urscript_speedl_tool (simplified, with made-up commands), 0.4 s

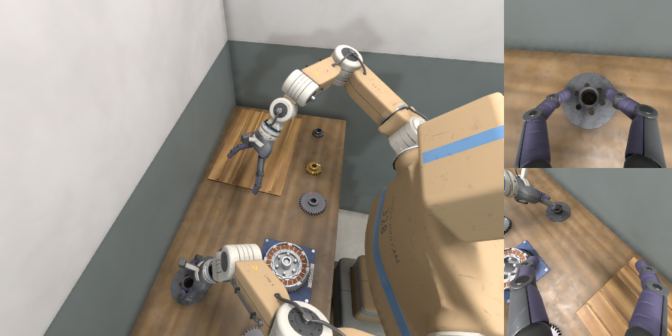R -67 679 514, -55 77 -32, -50 0 86, 126, tips 0 -82 141, 0 82 142. L -236 834 236, -64 77 9, 14 0 99, 54, tips 0 36 146, 0 -35 147. Base. Camera 896, -4 79 61, 100 5 0

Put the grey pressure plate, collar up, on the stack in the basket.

right: speedl(in_tool([0.004, 0.019, -0.006, 0.00, 0.00, 0.00]), a=5)
right: rq_move(0)
right: set_thumb([0.000, 0.000, 0.000])
right: set_index([0.000, 0.000, 0.000])
left: speedl(in_tool([-0.003, 0.001, 0.005, 0.00, 0.00, 0.00]), a=5)
left: rq_move(146)
left: set_thumb([0.000, 0.000, 0.000])
left: set_index([0.000, 0.000, 0.000])
set_base([0.000, 0.000, 0.000])
